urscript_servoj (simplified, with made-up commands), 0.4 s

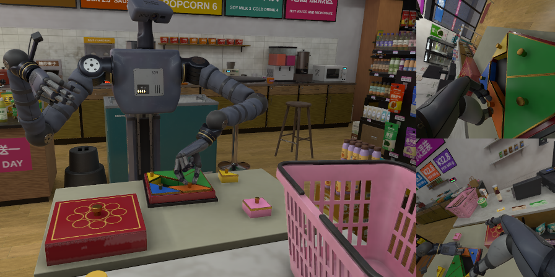R joints 28 36 24 118 80 -97 57, 480 -282 343, 7 86 -50, 99 -13 -9, 96, tips 15 -12 123, 23 106 124, 6 106 125, -10 40 66, -21 39 59. L joints 63 37 -76 94 80 -46 -53, 565 55 66, 40 -4 -91, 9 100 -1, 13, tips 15 -31 124, 24 -58 125, 6 -60 125, -10 -43 56, -22 -42 51. Torso joints 647. Base. Camera 1569 -222 482, -92 31 -25, 32 95 2
right: servoj([0.4902, 0.6251, 0.4109, 2.0509, 1.3912, -1.6985, 0.9876])
right: rq_move(0)
right: set_thumb([0.015, -0.012, 0.123])
right: set_index([0.023, 0.106, 0.124])
right: set_middle([0.006, 0.106, 0.125])
right: set_ring([-0.010, 0.040, 0.066])
right: set_little([-0.021, 0.039, 0.059])
left: servoj([1.0929, 0.6497, -1.3342, 1.6466, 1.3968, -0.7998, -0.9298])
left: rq_move(221)
left: set_thumb([0.015, -0.031, 0.124])
left: set_index([0.024, -0.058, 0.125])
left: set_middle([0.006, -0.060, 0.125])
left: set_ring([-0.010, -0.043, 0.056])
left: set_little([-0.022, -0.042, 0.051])
set_torso([0.647])
set_base([0.000, 0.000, 0.0000])

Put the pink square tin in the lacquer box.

right: servoj([0.4885, 0.6245, 0.4116, 2.0516, 1.3909, -1.6981, 0.9869])
right: set_ring([-0.010, 0.039, 0.067])
left: servoj([1.0962, 0.6515, -1.3343, 1.6499, 1.3986, -0.8024, -0.9280])
left: rq_move(160)
left: set_thumb([0.015, -0.021, 0.124])
left: set_index([0.024, -0.072, 0.125])
left: set_middle([0.006, -0.072, 0.125])
left: set_ring([-0.010, -0.041, 0.064])
left: set_little([-0.021, -0.039, 0.057])
